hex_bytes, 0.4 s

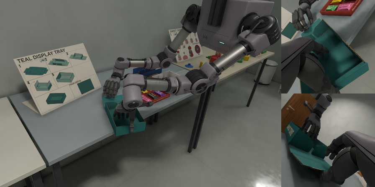R -123 585 990, -8 72 -69, -8 -69 -72, 38, tips 15 20 125, 23 73 125, 5 74 125, -13 73 122, -34 74 109. L -24 589 756, 2 100 -5, 31 -5 -95, 96, tips 15 13 123, 26 -106 124, 5 -106 125, -16 -106 122, -40 -102 103. Base. Camera 1378, 3 49 87, 100 -6 0

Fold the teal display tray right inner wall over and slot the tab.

8008008008008008009AA8008008008008008008008008008008008008008008007F27A68047B78107D4000800800800800800800800800800800800800800800800800800800
